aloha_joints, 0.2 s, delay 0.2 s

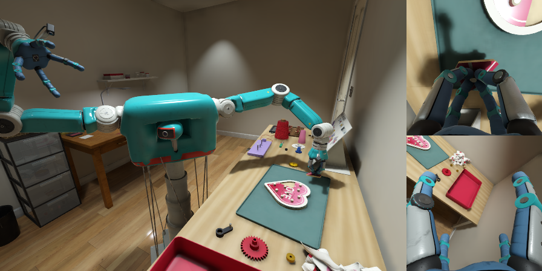R joints 46 90 30 111 -55 93 -71, 299 -334 580, 58 63 -53, 68 -72 -12, 126, tips 0 -73 123, 72 0 123, 0 72 123, -72 0 123. L joints 8 102 -39 88 -75 59 -101, 301 657 69, 0 1 -100, -5 -100 -1, 8, tips 0 10 123, 11 0 123, 0 -11 123, -10 0 123. Torso joints 457. Base. Camera 926 -108 570, -90 27 -33, 30 95 -4
[0.140, 1.778, -0.678, 1.539, -1.316, 1.032, -1.768, 0.06, 0.000, 0.010, 0.123, 0.011, 0.000, 0.123, 0.000, -0.011, 0.123, -0.010, 0.000, 0.123, 0.807, 1.562, 0.525, 1.939, -0.952, 1.623, -1.239, 1.00, 0.000, -0.073, 0.123, 0.072, 0.000, 0.123, 0.000, 0.072, 0.123, -0.072, 0.000, 0.123, 0.457, 0.000, 0.000, 0.000]

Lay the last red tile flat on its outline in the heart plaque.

[0.135, 1.838, -0.664, 1.899, -1.467, 0.974, -1.581, 0.00, 0.000, 0.004, 0.120, 0.002, 0.000, 0.118, 0.000, -0.003, 0.119, 0.000, 0.000, 0.119, 0.807, 1.563, 0.524, 1.939, -0.952, 1.623, -1.239, 1.00, 0.000, -0.073, 0.123, 0.072, 0.000, 0.123, 0.000, 0.072, 0.123, -0.072, 0.000, 0.123, 0.457, 0.000, 0.000, 0.000]
